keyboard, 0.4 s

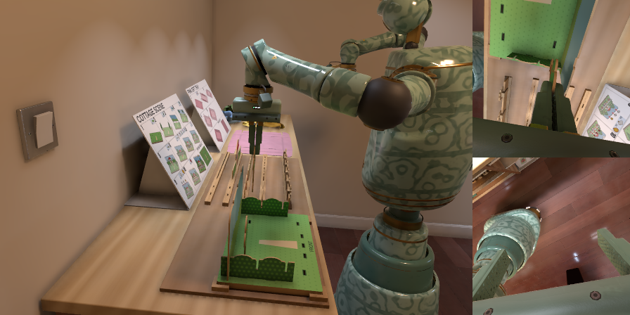R 486 229 1525, 1 100 0, 39 0 92, 110. L 54 248 798, 0 100 1, -99 0 10, 2. Base. Camera 461, 1 32 95, 100 -3 0

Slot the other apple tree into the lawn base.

L> a3 f46 s22 x2
